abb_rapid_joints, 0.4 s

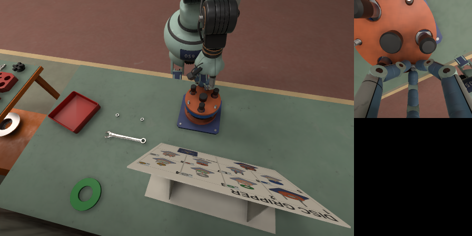R joints -2 11 113 0 46 168, 409 18 122, 0 0 -100, -97 -26 0, 10, tips 0 -13 147, 12 7 147, -11 7 147. Torso joints 224. Base. Camera 817 -82 614, -48 -1 -88, 1 100 -2
MoveAbsJ [-2.4,10.8,112.9,-0.3,46.2,167.7], vmax, fine, tool0;
g_MoveTo 10.5;
Set_thumb [0.0,-12.9,147.1];
Set_index [11.7,7.1,146.6];
Set_middle [-11.2,6.7,146.5];
Set_torso [224.1];
Set_base [0.0,0.0,0.0];

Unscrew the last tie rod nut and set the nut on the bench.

MoveAbsJ [-2.4,10.8,113.0,-0.2,46.2,162.2], vmax, fine, tool0;
g_MoveTo 0.0;
Set_thumb [0.0,-8.3,145.1];
Set_index [6.5,3.5,143.9];
Set_middle [-6.7,4.3,144.4];
